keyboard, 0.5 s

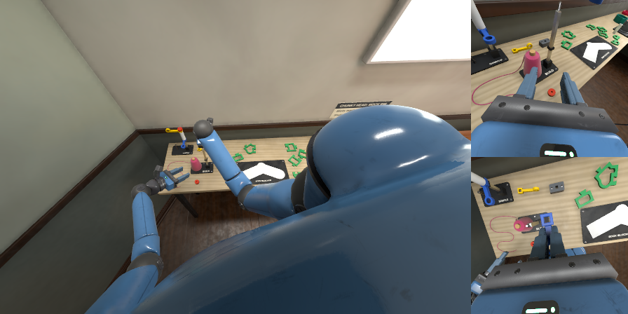R -130 654 501, -2 94 33, 100 0 7, 11. L -280 754 407, 60 42 68, 75 0 -66, 47. Base. Camera 895, 0 83 56, 100 0 0

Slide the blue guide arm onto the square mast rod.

R> a35 f4 s7 x11
